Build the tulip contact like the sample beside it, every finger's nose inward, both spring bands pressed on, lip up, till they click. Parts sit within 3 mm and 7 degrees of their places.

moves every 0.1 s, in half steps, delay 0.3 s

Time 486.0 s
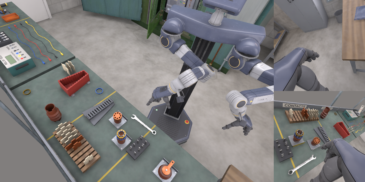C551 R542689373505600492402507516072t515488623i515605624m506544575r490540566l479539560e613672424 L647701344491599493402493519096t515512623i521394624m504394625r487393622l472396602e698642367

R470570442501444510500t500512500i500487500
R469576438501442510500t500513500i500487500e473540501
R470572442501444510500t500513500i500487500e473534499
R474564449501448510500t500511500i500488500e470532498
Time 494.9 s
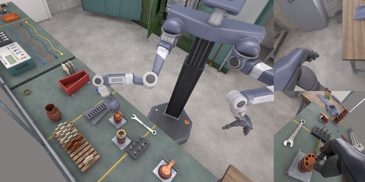C551 R480734391505600495565493425000t515538624i516555626m506545563r490542556l478542551e531681413 L646701344491599493402493519096t515512623i521394624m504394625r487393622l472396602e698642367

Rt501504499i501497499
Rt500499500i500501500
Rt500498500i500502500
Rt500497500i499503500
Rt500496500i499504500
hold
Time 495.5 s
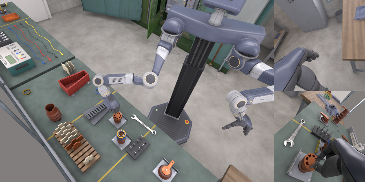C551 R480734391505600495565493425000t515538624i516556626m506545563r490542556l478542551e531681413 L646701344491599493402493519096t515512623i521394624m504394625r487393622l472396602e698642367

Rt500498500m500498503r500500503l501498502
Rm500499503r500499504l500499503
Rm500499507r500498507l501498506
R501496502r500500504
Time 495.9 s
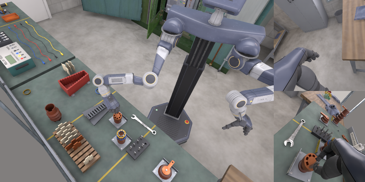C551 R480734391505600495565493425004t515533624i516560626m506545563r490542556l478542551e531681413 L646701344491599493402493519096t515512623i521394624m504394625r487393622l472396602e698642367

R502484501m500500503r500500504l500500502
R502470499m500500502r500500502l500500502
R509462494500506500500m500500502r500500502
R515464488500514500500r500500502
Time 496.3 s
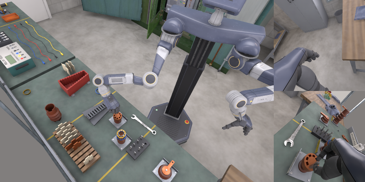C551 R480734391505600495565493425004t515533624i515561626m506543570r490541562l479539557e531681413 L646701344491599493402493519096t515512623i521394624m504394625r487393622l472396602e698642367

R524478475500524500500m500500502r500499501l500500501e539486475
R534492464500534500500m500500502r500499501
R549504450500546500500m500500502
R561514436500558500500
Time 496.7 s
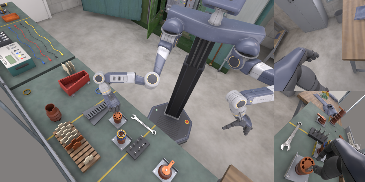C551 R482726389504600494559493420004t515533624i515561626m506543572r490541565l479539559e537678409 L646701345491599492402493519096t515512623i521394624m504394625r487393622l472396602e698642367

R571518425500568500500e636496482
R574518422500572500500e647488494
R574516422500572500500e646486511
R574518422500572500500e641480524
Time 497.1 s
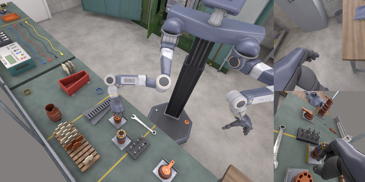C551 R493728376502600494525493403004t515533624i515561626m506543574r490540566l478539559e561678404 L646701344491599493402493519096t515512623i521394624m504394625r487393622l472396602e698642367

R572520423501574502500e624470529
R570518423501572502500e600458527
R562514431501562502500e567454517
R551512443499550502500e539456508
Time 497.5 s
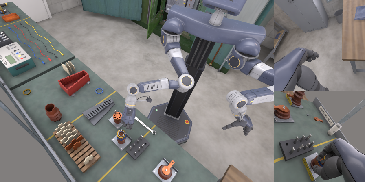C551 R509733359499600494471494404004t515533624i515561626m506543574r490540566l478539559e590673408 L647701344491599493402493519096t515512623i521394624m504394625r487393622l472396602e698642367

R538516455499538502500e517472502
R528520466498528501500e504494501
R518528481498518501500e499518504
R508532492500512500500e493526504
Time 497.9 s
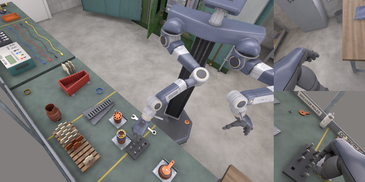C551 R522736345496600495434494425004t515533624i515561626m506543574r490540566l478539559e601665411 L647701344491599493402493519096t515512623i521394624m504394625r487393622l472396602e698642367

R503532497e490524503
R500528500
R499518502
R499506504
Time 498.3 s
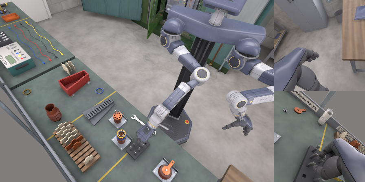C551 R525742341495600496425493434004t515533624i515561626m506543574r490540566l478539559e601667412 L646701344491599493402493519096t515512623i521394624m504394625r487393622l472396602e698642367

hold
hold
hold
hold
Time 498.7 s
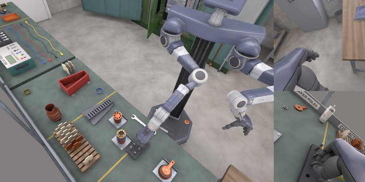C551 R526746341495600496425493434004t515533624i515561626m506543574r490540566l478539559e600670412 L646701344491599493402493519096t515512623i521394624m504394625r487393622l472396602e698642367

hold
R497498503
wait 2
R499498502t500501500i500498500
Rt500505500i501493500
hold
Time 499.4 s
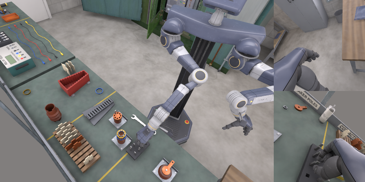C551 R525746341495600496425493434004t515533624i515561626m506543574r490540566l478539559e600670412 L646701344491599493402493519096t515512623i521394624m504394625r487393622l472396602e698642367

Rt500505500i501493499
Rt500501500i500496499
Rt500505498i501493498m500500499r500500499
Rt501510496i502489496m500500497r500500497l501500498
Rt501512495i502488495
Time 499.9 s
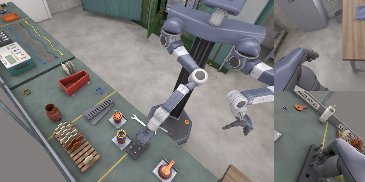C551 R525746341495600496425493434000t515536625i516555626m506543574r490540566l478539559e599670412 L647701344491599493402493519096t515512623i521394624m504394625r487393622l472396602e698642367

Rm500500497r500500497l501500497
R499488502i502489496m500500497r500500497
R499474504m500500497r500500497l500500498
R501454504m500500497r500500497l500500498
